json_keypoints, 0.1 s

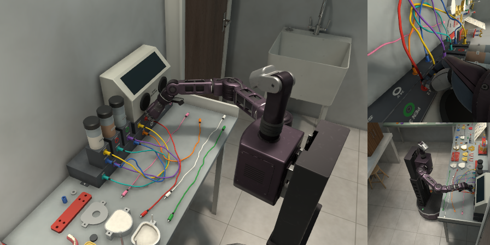R 657 -128 118, 63 -10 -77, -17 95 -26, 0, tips 14 33 104, 15 45 105, 5 36 57, -8 35 49, -18 33 45. Base. Camera -146 734 1012, 45 -64 -62, -81 -58 0
{"arm": {"points": [581.3, -116.1, 210.1, 658.7, -137.2, 120.3, 655.2, -118.3, 115.1], "thumb": [14.2, 33.4, 103.5], "index": [14.9, 45.4, 104.5], "middle": [5.2, 36.4, 56.5], "ring": [-8.1, 34.8, 49.2], "little": [-17.6, 33.4, 45.4]}, "base": [0.0, 0.0, 0.000]}

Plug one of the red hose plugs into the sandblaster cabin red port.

{"arm": {"points": [559.6, -116.0, 232.1, 637.2, -142.8, 143.3, 632.7, -113.9, 135.8], "thumb": [12.2, 22.4, 104.5], "index": [12.5, 55.5, 105.7], "middle": [5.2, 36.4, 61.5], "ring": [-8.2, 34.2, 52.5], "little": [-17.2, 32.6, 48.8]}, "base": [0.2, 0.0, 0.000]}
